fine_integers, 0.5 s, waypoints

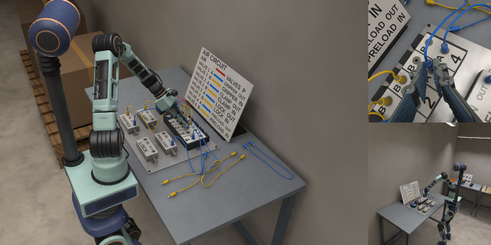R 477 215 102, 44 -46 -77, -71 -70 1, 13. Base. Camera -199 -984 1161, 39 69 -61, 88 -48 1
47694,21480,10204,25173,-10509,9032,1266,0,0,0

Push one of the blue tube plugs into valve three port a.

47659,21337,8657,25336,-10772,9283,673,1,-4,0
